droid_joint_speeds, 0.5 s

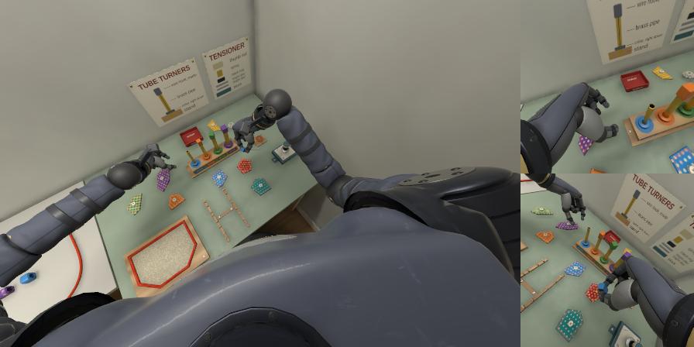R joints 19 16 -22 116 36 -95 9, 456 -84 983, -21 12 -97, 84 53 -12, 3, tips 15 33 124, 16 58 126, 6 44 67, -10 42 60, -22 41 54. L joints 42 54 -72 106 19 -47 98, 545 202 903, 14 -40 -90, -94 -33 0, 24, tips 15 -20 124, 15 -74 125, 6 -43 74, -10 -40 66, -22 -39 59. Torso joints 809. Base. Camera 108 -21 1499, 41 -14 -90, -33 -94 0

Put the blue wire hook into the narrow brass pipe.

[0.52, -0.14, -0.23, -0.74, 0.73, 0.32, 0.14, 1.00, 0.001, 0.006, -0.001, 0.000, -0.004, 0.001, 0.000, 0.000, -0.002, 0.000, 0.000, -0.004, 0.001, 0.000, -0.002, 0.00, 0.00, 0.00, 0.00, 0.00, 0.00, 0.00, 0.75, 0.000, 0.000, 0.000, 0.000, 0.000, 0.000, 0.000, 0.000, 0.000, 0.000, 0.000, 0.000, 0.000, 0.000, 0.000, 0.001, 0.000, 0.000, 0.000]
